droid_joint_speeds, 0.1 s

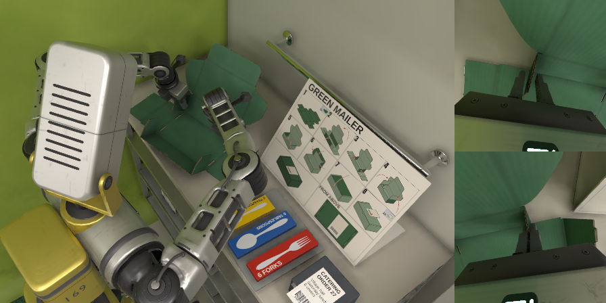R joints 96 -13 -107 55 -91 70 -117, 536 119 54, 32 4 -95, 12 -99 0, 2. L joints 93 64 -98 98 79 -71 44, 507 343 49, 29 3 -96, 12 -99 0, 22. Torso joints 303. Base. Camera -44 -507 1036, 42 47 -78, 74 -67 0

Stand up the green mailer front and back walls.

[0.00, 0.00, 0.00, 0.00, 0.00, 0.00, 0.00, 1.00, 0.00, 0.00, 0.00, 0.00, 0.00, 0.00, 0.00, 0.80, 0.000, 0.000, 0.000, 0.00]
